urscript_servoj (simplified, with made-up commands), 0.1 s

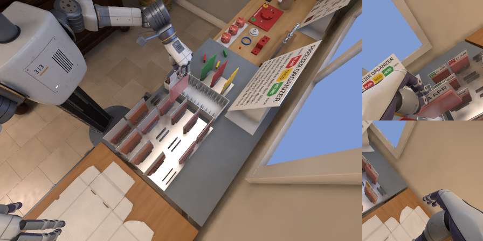R joints 107 78 -61 109 -91 100 -151, 450 -401 465, 0 0 -100, 100 0 0, 96, tips 15 -12 123, 21 106 124, 4 106 125, -13 107 122, -28 104 102. L joints 65 42 -37 111 60 -92 33, 571 182 326, 5 -8 -100, -95 30 -8, 0, tips 16 -43 124, 24 -53 125, 6 -53 124, -10 -43 56, -22 -42 51. Torso joints 709. Base. Camera 730 -209 906, -12 33 -94, 93 37 1
right: servoj([1.8653, 1.3605, -1.0662, 1.8942, -1.5875, 1.7447, -2.6271])
right: rq_move(0)
right: set_thumb([0.015, -0.012, 0.123])
right: set_index([0.021, 0.106, 0.124])
right: set_middle([0.004, 0.106, 0.125])
right: set_ring([-0.013, 0.107, 0.122])
right: set_little([-0.028, 0.104, 0.102])
left: servoj([1.1337, 0.7370, -0.6533, 1.9303, 1.0474, -1.6129, 0.5675])
left: rq_move(255)
left: set_thumb([0.016, -0.043, 0.124])
left: set_index([0.024, -0.053, 0.125])
left: set_middle([0.006, -0.053, 0.124])
left: set_ring([-0.010, -0.043, 0.056])
left: set_little([-0.022, -0.042, 0.051])
set_torso([0.709])
set_base([0.000, 0.000, 0.0000])

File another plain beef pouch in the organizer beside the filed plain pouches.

right: servoj([1.8659, 1.3611, -1.0660, 1.8956, -1.5877, 1.7459, -2.6269])
left: servoj([1.0361, 0.8979, -0.5442, 1.9621, 1.1629, -1.5590, 0.4787])
left: set_thumb([0.021, -0.084, 0.097])
left: set_index([0.018, -0.031, 0.113])
left: set_middle([0.004, -0.034, 0.112])
left: set_ring([-0.011, -0.043, 0.056])
